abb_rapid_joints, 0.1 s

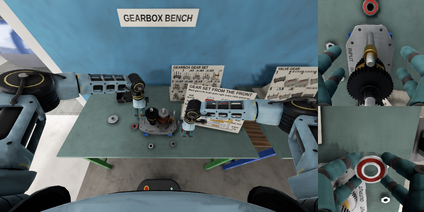R joints 82 43 -112 107 -105 66 69, 412 -156 128, 0 0 -100, -100 0 0, 27, tips 19 -21 130, 19 22 130, -19 20 130, -19 -21 130. L joints 95 26 -114 87 -85 68 59, 504 104 202, 1 0 -100, 100 0 1, 82, tips 19 49 131, 19 -49 131, -19 -49 131, -19 49 131. Torso joints 855. Base. Head 0 52. Camera 130 -1 729, 62 0 -78, 0 -100 0
T_ROB_R: MoveAbsJ [81.6,42.6,-111.9,107.2,-105.1,66.0,69.0], vmax, fine, tool0;
T_ROB_R: g_MoveTo 26.5;
T_ROB_R: Set_thumb [18.9,-21.1,129.7];
T_ROB_R: Set_index [18.6,21.6,129.9];
T_ROB_R: Set_middle [-18.6,20.5,130.0];
T_ROB_R: Set_ring [-18.6,-20.7,130.2];
T_ROB_L: MoveAbsJ [94.6,26.0,-113.8,87.0,-85.1,68.3,59.4], vmax, fine, tool0;
T_ROB_L: g_MoveTo 81.5;
T_ROB_L: Set_thumb [18.6,48.7,130.8];
T_ROB_L: Set_index [18.6,-49.0,131.4];
T_ROB_L: Set_middle [-18.6,-48.9,131.4];
T_ROB_L: Set_ring [-18.6,49.0,131.5];
Set_torso [855.3];
Set_base [0.0,0.0,0.0];
Set_head [0.1,51.5];

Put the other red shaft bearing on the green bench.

T_ROB_R: MoveAbsJ [73.9,40.2,-114.9,100.1,-111.3,58.8,68.8], vmax, fine, tool0;
T_ROB_R: g_MoveTo 11.7;
T_ROB_R: Set_thumb [18.2,-11.4,126.8];
T_ROB_R: Set_index [18.6,5.0,124.1];
T_ROB_R: Set_middle [-18.6,3.8,124.2];
T_ROB_R: Set_ring [-18.6,-3.3,124.2];
T_ROB_L: MoveAbsJ [97.6,19.1,-109.8,83.8,-81.0,73.7,62.2], vmax, fine, tool0;
T_ROB_L: g_MoveTo 81.7;
T_ROB_L: Set_thumb [18.6,48.8,130.8];
T_ROB_L: Set_index [18.6,-49.4,131.4];
T_ROB_L: Set_middle [-18.6,-49.2,131.3];
T_ROB_L: Set_ring [-18.6,49.4,131.4];
Set_base [0.0,-0.1,0.0];
